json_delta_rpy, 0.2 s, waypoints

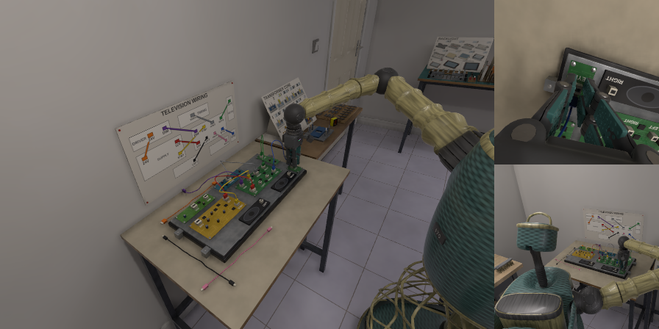R 610 -440 72, -1 0 -100, 43 90 0, 14. Base. Camera 584 549 718, 20 -81 -55, -98 -20 -7

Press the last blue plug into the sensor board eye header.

{"arm": {"position": {"x": -4.3, "y": 2.3, "z": 4.1}, "rotation": {"roll": 0.0, "pitch": 0.1, "yaw": 0.1}, "grip": 0.09}, "base": {"forward": -0.1, "left": 0.0, "turn_left": 0.0}}
